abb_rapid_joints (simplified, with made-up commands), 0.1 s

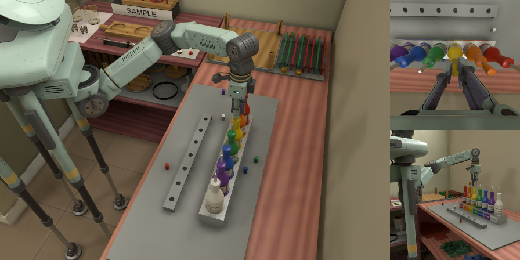R joints -27 114 77 79 69 106 145, 740 -157 247, 1 0 -100, 40 92 0, 13. Torso joints 609. Base. Camera 554 -883 981, 4 67 -74, 99 -10 -4
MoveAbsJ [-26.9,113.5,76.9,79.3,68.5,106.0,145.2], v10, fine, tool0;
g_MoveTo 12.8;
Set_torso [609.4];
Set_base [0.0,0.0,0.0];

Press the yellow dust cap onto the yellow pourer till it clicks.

MoveAbsJ [-26.8,114.7,77.5,78.6,67.4,105.9,145.8], v50, fine, tool0;
g_MoveTo 0.0;
Set_base [-0.2,0.0,0.0];
